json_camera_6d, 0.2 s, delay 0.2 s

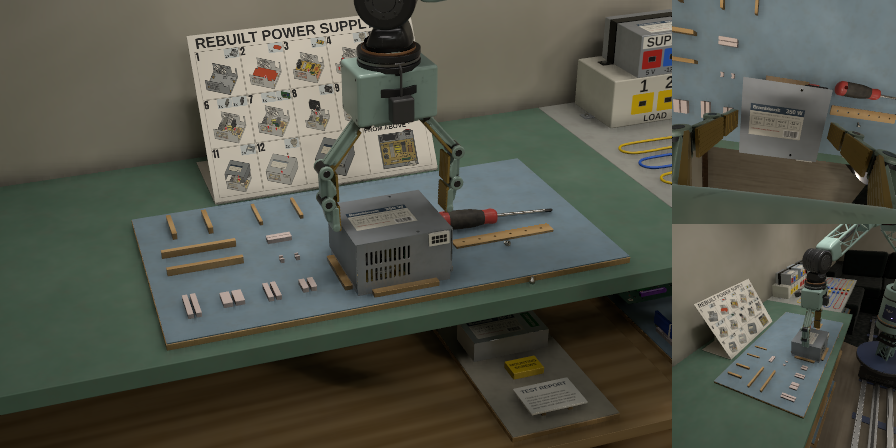R 82 -14 1576, 4 89 46, 95 -17 25, 164. Base. Camera 816, -3 -89 -46
{"arm": {"position": [0.082, -0.014, 1.576], "rotation": [-0.296, -0.431, 0.853, 0.955, -0.166, 0.247], "gripper": 0.164}, "base": [0.000, 0.000, 0.000]}

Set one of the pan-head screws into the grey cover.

{"arm": {"position": [0.144, -0.071, 1.562], "rotation": [-0.360, -0.416, 0.835, 0.932, -0.195, 0.305], "gripper": 0.124}, "base": [0.000, 0.000, 0.000]}
